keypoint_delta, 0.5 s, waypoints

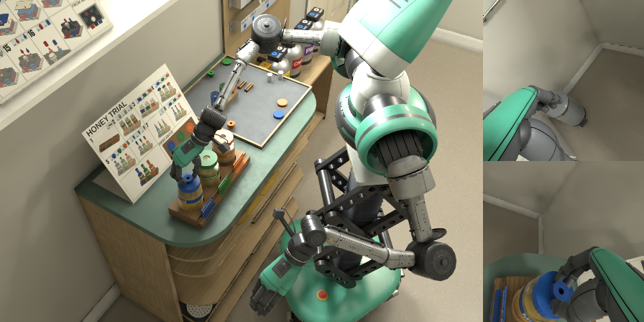R -172 1120 935, -1 100 0, -87 -1 -49, 22, tips 15 28 125, 24 66 126, 5 66 126, -10 43 56, -22 41 51. L 71 1114 550, 1 100 -1, 79 0 61, 96, tips 15 12 123, 21 -106 124, 4 -106 125, -12 -107 122, -28 -104 102. Base. Camera 2083, 0 74 67, 100 1 0

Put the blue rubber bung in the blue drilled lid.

R500501500510499506491499495t500492500i500507500m500507500r500499502l500499501 L500500500 B500500500
